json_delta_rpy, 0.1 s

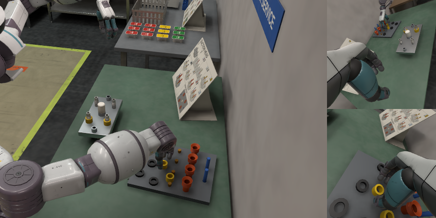R 839 -39 59, 0 0 -100, 26 97 0, 45, tips 22 25 153, 34 90 155, 9 90 154. L 452 578 303, 0 0 -100, -71 71 0, 50, tips 21 -23 153, 30 -93 155, 6 -94 154. Base. Camera 888 -952 981, -6 81 -59, 99 12 6

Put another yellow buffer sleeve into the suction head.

{"right": {"position": {"x": 0.2, "y": 0.2, "z": -4.2}}, "left": {"grip": 0.41}}
